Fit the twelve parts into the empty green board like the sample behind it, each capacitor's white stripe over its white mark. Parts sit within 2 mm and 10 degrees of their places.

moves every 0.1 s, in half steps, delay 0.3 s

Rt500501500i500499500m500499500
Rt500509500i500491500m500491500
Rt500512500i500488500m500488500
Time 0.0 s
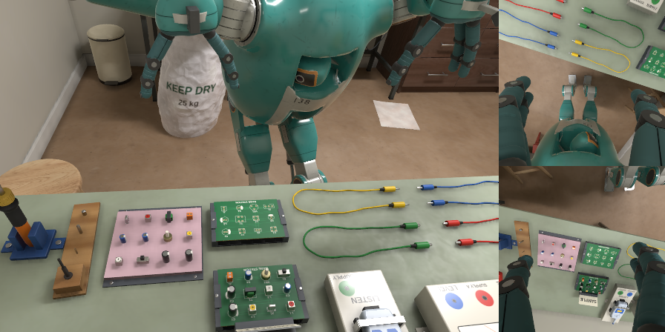C543 R480573378500600500593500536126t500425646i512574647m488574647e423543416 L582564385500600500407500463126t500575645i512426647m488426647e640519430

R501502496t500511500i500489500m500489500
R501502489t500508499i500490499m500490499
R503504482500498500500t500506500i500489500m500489500e507508483
R503508476t500506500i500489500m500489500e508512478
R504510469500498500500t500506500i500488500m500488500e509508478
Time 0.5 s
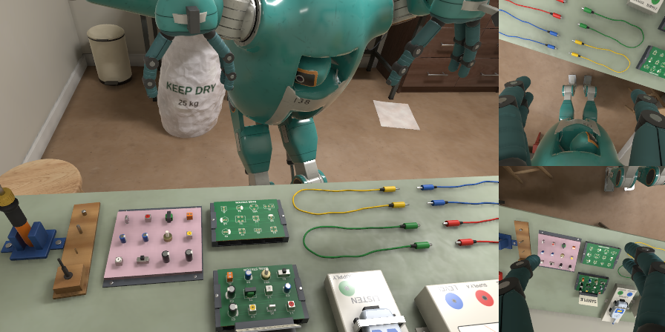C543 R480573378500600500593500536108t500437646i512562647m488562647e423543416 L582564385500600500407500463126t500575645i512426647m488426647e640519430

R504514463502498499500t500507500i500489500m500489500e512502479
R504518456502498499500t500508500i500489500m500489500e513504477
R506520454502498499500t500508500i500488500m500488500
R507522451499496498500t500509500i500488500m500488500
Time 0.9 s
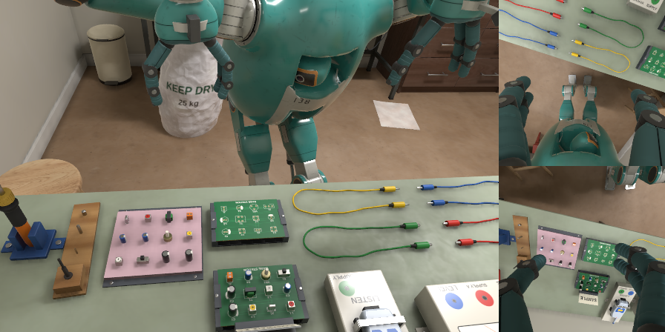C543 R480575373500600500593500537088t500444646i512549647m488549647e425544412 L582564384500600500407500463126t500575645i512426647m488426647e640519430

R507528451t500509500i500488500m500488500
R505532452500498500500t500509500i500488500m500488500
R505536452502496499500t500511500i500487500m500487500
R507538451t500512500i500488500m500488500
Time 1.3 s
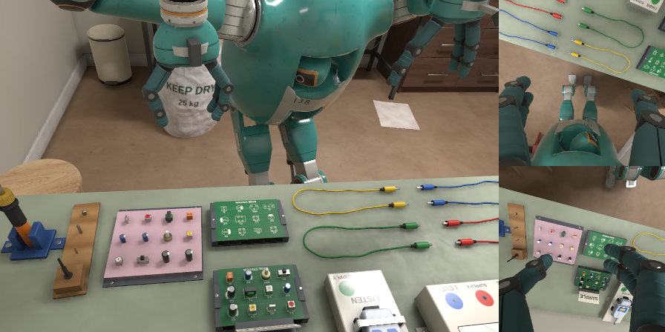C543 R482579363501600502592498539065t500454646i512535647m488535647e428545407 L582564384500600500407500463126t500575645i512426647m488426647e640519430

R507538451499496498500t500512500i500494500m500494500
R505540452t500513500i500495500m500495500
R505544452502498499500t500513500
R506546454502498499500t500504499i500495499m500495499e524498477
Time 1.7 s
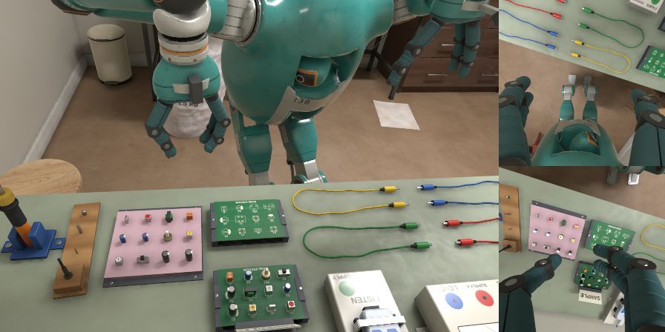C543 R483586353502600503591497541038t500466646i512521647m488521647e432545402 L582564384500600500407500463126t500575645i512426647m488426647e640519430

R506546454499496498500t500511495i500490496m500490496e525492479
R506542456499496498500t500503500i500500499m500500499
R504544461i500503501m500503501
R504544467500498500500
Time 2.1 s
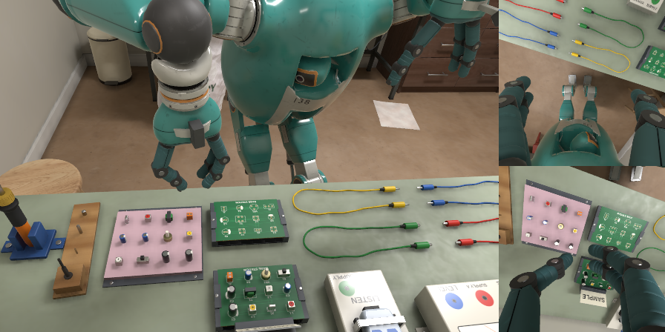C543 R484596342502600505590496543019t500480646i512516647m488516647e437545397 L582564384500600500407500463126t500575645i512426647m488426647e640519430

R504540475499496498500
R503536484
R499534490502498499500
R500530494
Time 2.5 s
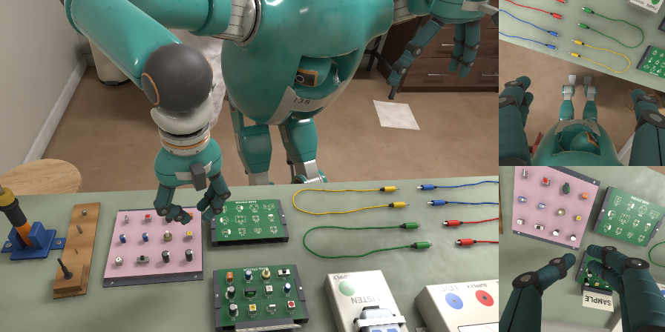C543 R485605334503600505589495545015t500483646i512515646m488515646e442544392 L582564384500600500407500463126t500575645i512426647m488426647e640519430

R501524497
R500518500e501496502
R500510500e503492501
R500504500e503492501
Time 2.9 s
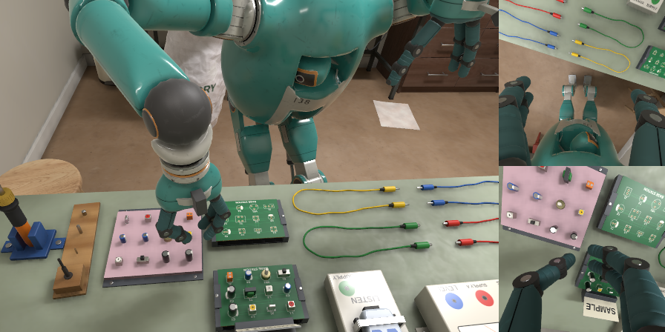C543 R485613331504600506588494547016t500483646i512516647m488516647e445546390 L582564385500600500407500463126t500575645i512426647m488426647e640519430

Re499498503
hold
hold
R500500500
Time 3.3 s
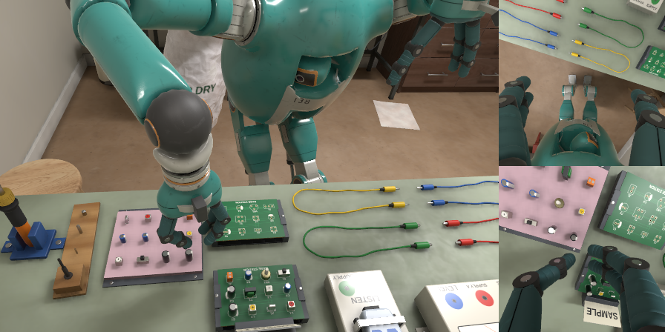C543 R485615331504600506588494547016t500483646i512516647m488516647e445545390 L582564385500600500407500463126t500575645i512426647m488426647e640519430

R498506501499500498500
R496512501
R492518501
R488522502
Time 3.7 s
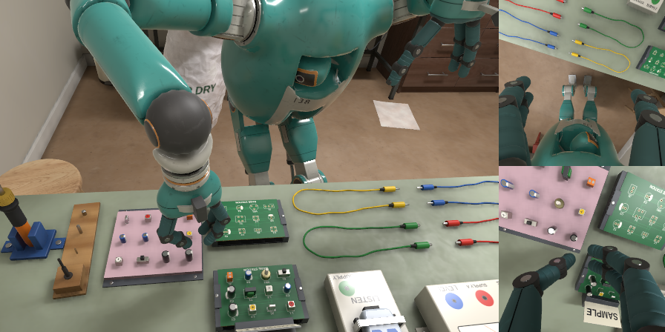C543 R485615331504600506588494547016t500483646i512516647m488516647e445545390 L582564385500600500407500463126t500575645i512426647m488426647e640519430

R488526502499502498500
R489528504
R491528503
R494526502
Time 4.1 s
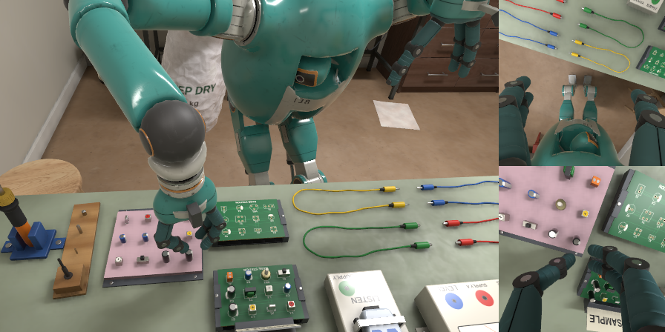C543 R483620331505600505588493547016t500483646i512516647m488516647e444545390 L582564384500600500407500463126t500575645i512426647m488426647e640519430

R498524501
R500522500
R499518498
R499514498
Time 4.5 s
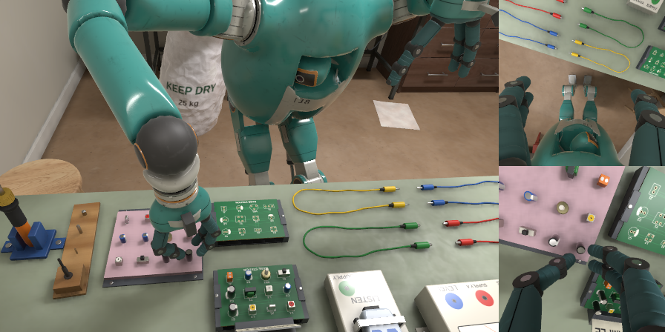C543 R482625332505600505588493546016t500483646i512516647m488516647e443547390 L582564385500600500407500463126t500575645i512426647m488426647e640519430

R500510500
R500506500
R500504500
hold
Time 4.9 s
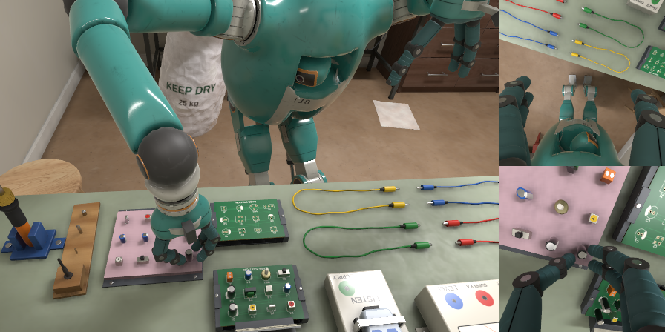C543 R482629332505600505588493546016t500483646i512516647m488516647e444547389 L582564384500600500407500463126t500575645i512426647m488426647e640519430

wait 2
Rt500506500i500495500m500495500
hold
R501498502t500506500i500495500m500495500
Rt500501500i500499500m500494500
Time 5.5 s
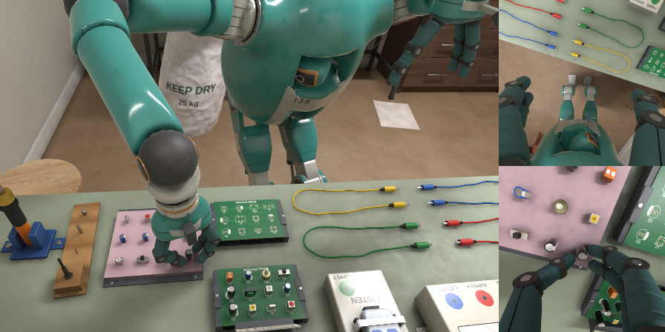C543 R482630332505600505588493546016t500483646i512516647m488516647e445547389 L582564385500600500407500463126t500575645i512426647m488426647e640519430

Rm500495500
Rm500494500
Rt500505498i500496498m500499499
Rt500508497i500494498m500498498
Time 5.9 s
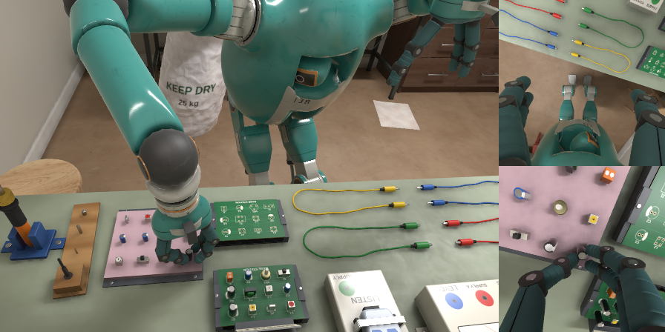C543 R482630332505600505588493546007t500488646i512513647m488510647e444547389 L582564385500600500407500463126t500575645i512426647m488426647e640519430

R499496498t500506498i500495499m500500499
R499490498i500495498
R500482500t500503499i500494498
R501474502
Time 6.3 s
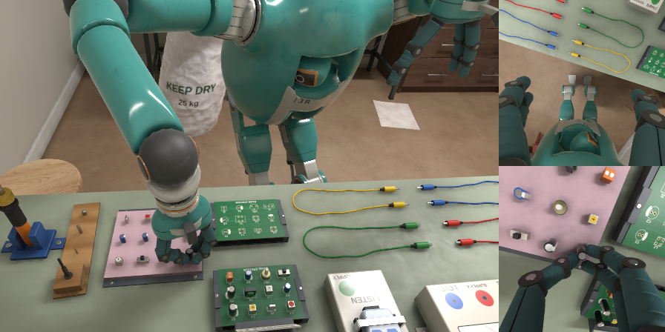C543 R482630332505600505588493546003t500489646i512512647m488506646e444547389 L582564384500600500407500463126t500575645i512426647m488426647e640519430

R501466502498494501500
R501464504498484501500
R507470508498468501500
R509478514496450501500t500504499
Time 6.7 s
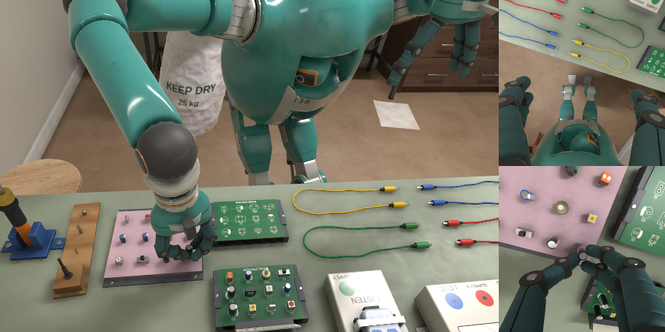C543 R482626332505600505588493546003t500489646i512513647m488505646e444547390 L582564384500600500407500463126t500575645i512426647m488426647e640519430

R510486518496438499500t500504498
R511494520496430499500i500493497m500500499
R511500521496428501500
R511502521494428502500m500499500
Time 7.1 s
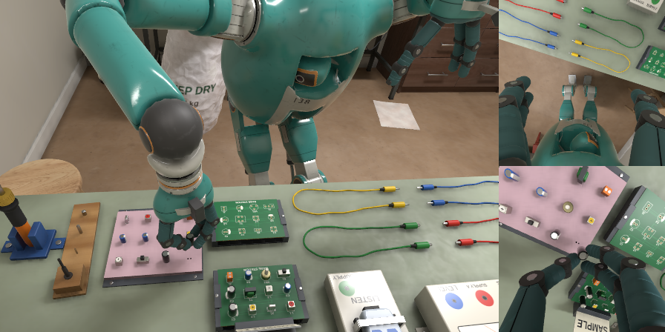C543 R483620334504600504575495565003t500489646i512513647m488506646e442545392 L582564384500600500407500463126t500575645i512426647m488426647e640519430

R513500521494426502500t500505498
R513500519497426503500i500494498
R511500520497426503500
R511500520497428503500
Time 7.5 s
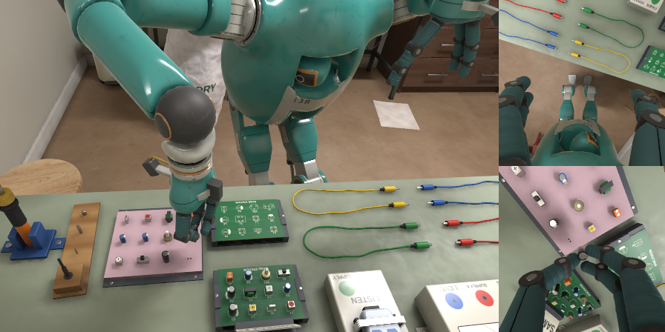C543 R485619338502600502532498595002t500489645i512512647m488505645e440545394 L582564384500600500407500463126t500575645i512426647m488426647e640519430

R511500521499426504500
R511500521499428504500
R513500521497426505500
R511500521497428505500
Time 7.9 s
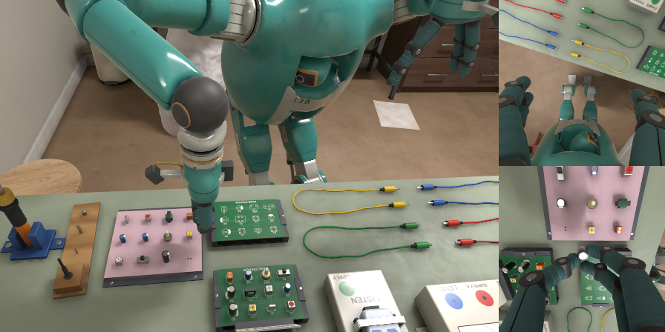C543 R488619342500600499477501597002t500489645i512513647m488505645e439545395 L582564384500600500407500463126t500575645i512426647m488426647e640519430

R511500520500428506500
R511500520500428506500
R513500519500426506500e498504501
R511500521503426508500e496504501
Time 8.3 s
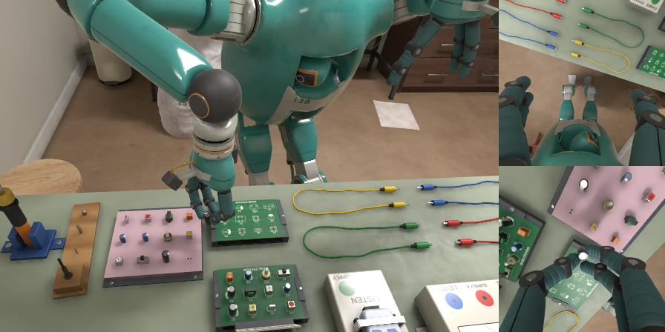C543 R490619347497600496430501571002t500489645i512513647m488505645e438544396 L582564384500600500407500463126t500575645i512426647m488426647e640519430

R511502521503428508500e500500500
R511504521501428508500e502498499
R513508519501434508500e503502497
R509512516503446508500
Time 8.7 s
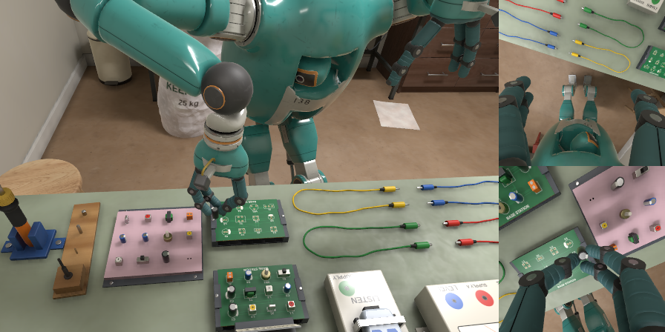C543 R493619351494600494403496524002t500489645i512513647m488505645e438545396 L582564385500600500407500463126t500575645i512426647m488426647e640520430

R506516511504460505500
R504514505501476502500
R501516504500490500500
R501514502
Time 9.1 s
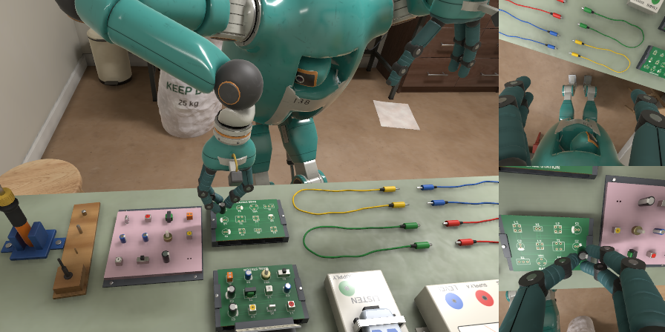C543 R495621355492599492403490476002t500489645i512513647m488505645e438545396 L582564385500600500407500463126t500575645i512426647m488426647e640520430

R500512500500500500500
R500510500
R500506500
R500504500
